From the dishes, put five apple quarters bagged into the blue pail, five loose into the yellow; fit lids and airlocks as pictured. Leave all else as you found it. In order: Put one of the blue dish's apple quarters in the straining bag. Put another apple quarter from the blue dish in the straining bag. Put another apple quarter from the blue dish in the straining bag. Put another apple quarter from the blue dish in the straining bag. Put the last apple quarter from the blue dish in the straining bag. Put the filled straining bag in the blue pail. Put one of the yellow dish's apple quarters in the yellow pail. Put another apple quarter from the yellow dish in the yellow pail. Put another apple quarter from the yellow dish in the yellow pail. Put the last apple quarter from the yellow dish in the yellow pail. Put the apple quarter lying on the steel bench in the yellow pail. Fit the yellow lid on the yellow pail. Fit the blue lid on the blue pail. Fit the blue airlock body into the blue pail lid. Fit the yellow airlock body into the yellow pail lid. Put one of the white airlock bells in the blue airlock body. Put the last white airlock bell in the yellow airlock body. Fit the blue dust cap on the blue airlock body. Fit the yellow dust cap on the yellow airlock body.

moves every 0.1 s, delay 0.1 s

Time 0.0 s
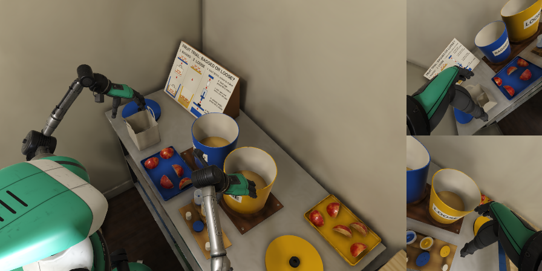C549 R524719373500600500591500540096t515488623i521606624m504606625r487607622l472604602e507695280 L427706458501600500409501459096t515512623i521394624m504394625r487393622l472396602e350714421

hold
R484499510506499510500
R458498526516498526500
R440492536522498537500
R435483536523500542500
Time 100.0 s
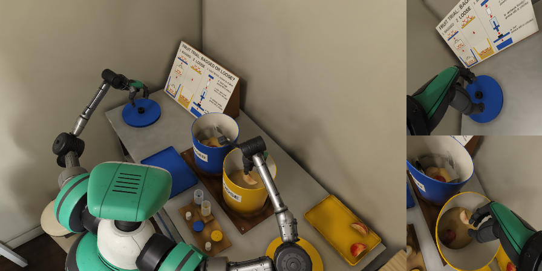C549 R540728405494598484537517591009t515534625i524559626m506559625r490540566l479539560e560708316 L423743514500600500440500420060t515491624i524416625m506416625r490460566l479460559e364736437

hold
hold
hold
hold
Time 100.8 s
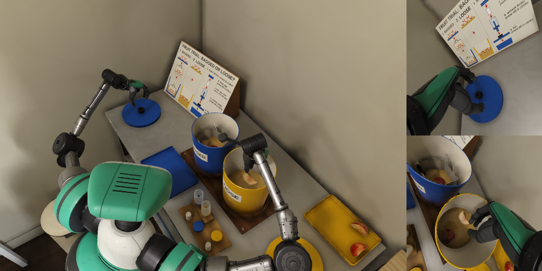C549 R540722405493598484537517591013t515533625i524561626m506561625r490540566l479539559e559706317 L423743514500600500440500420060t515491624i524416625m506416625r490460566l479460559e364736437

R533471482503504499500t500482500i500518500m500518500
R546490475503506498500t500485500i500514500m500514500e503506471
R554501471504507498500e503509465
R554503471504507498500
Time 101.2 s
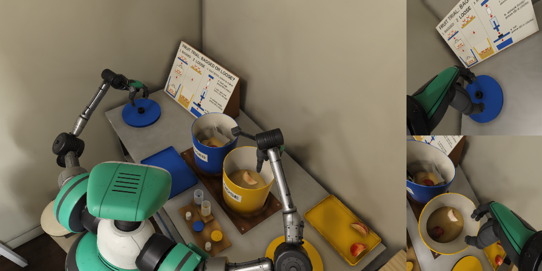C549 R552711399494599488543513589052t515513625i524581626m507581625r490540566l479539559e559705312 L423743514500600500440500420060t515491624i524416625m506416625r490460566l479460559e364737437

R554503472504508497500
R553503472504508497500
R552503472504507497500
R549503474504506497500
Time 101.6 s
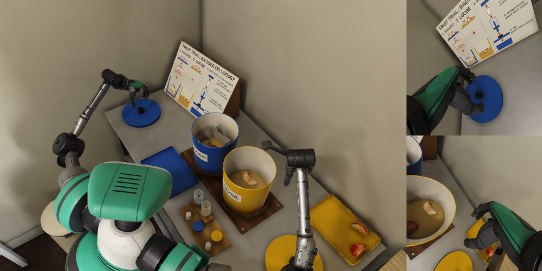C549 R576712388497600495553506585060t515509625i524584626m507584625r490540566l479539559e559710300 L423743514500600500440500420060t515491624i524416625m506416625r490460566l479460559e364737437

R540502479503505498500
R528501485502504498500
R514500493
R504500498
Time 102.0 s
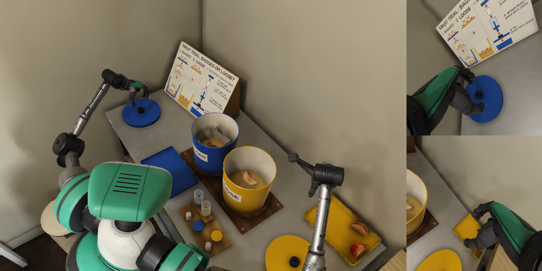C549 R593713379499600500559501581060t515509625i524584626m507584625r490540566l479539559e559714294 L423743514500600500440500420060t515491624i524416625m506416625r490460566l479460559e364737437

hold
hold
R496499489500493500500
R492498478500484500500
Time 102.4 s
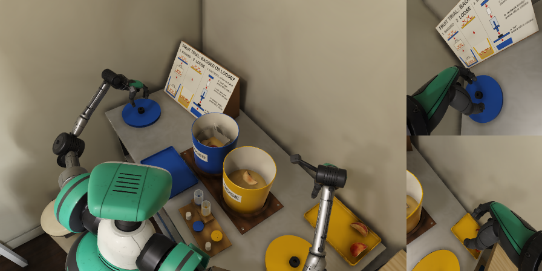C549 R594713378500600500560500580060t515509625i524584626m507584625r490540566l479539559e559714294 L423743514500600500440500420060t515491624i524416625m506416625r490460566l479460559e364737437

R489497466501476501500
R487496460501470501500
R487496457501468501500
R486496457500467501500
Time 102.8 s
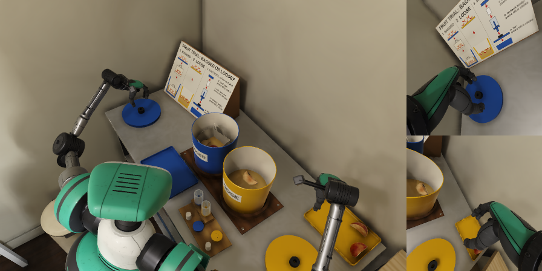C549 R590712366501600500532500595060t515509625i524584626m507584625r490540566l479539559e557717284 L423743514500600500440500420060t515491624i524416625m506416625r490460566l479460559e364737437

R486496457500467501500
R487496458500469501500
R489496465500474501500
R492497474500481501500
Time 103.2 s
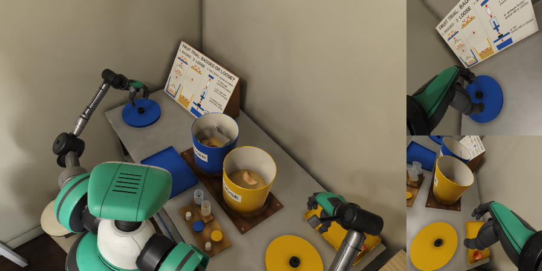C549 R585711348501600501487500599060t515509625i524584626m507584625r490540566l479539559e554720277 L423743514500600500440500420060t515491624i524416625m506416625r490460566l479460559e364737437

R495498486500489501500
hold
hold
R500500500
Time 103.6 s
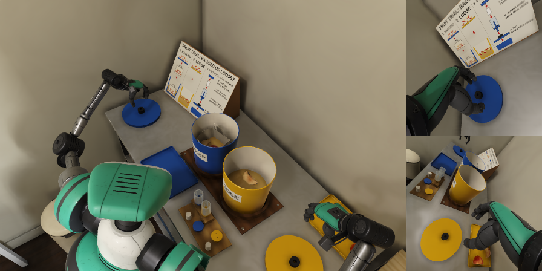C549 R583710341501600501469499595060t515509625i524584626m507584625r490540566l479539559e553720276 L423743514500600500440500420060t515491624i524416625m506416625r490460566l479460559e364737437

hold
hold
R500500499
hold
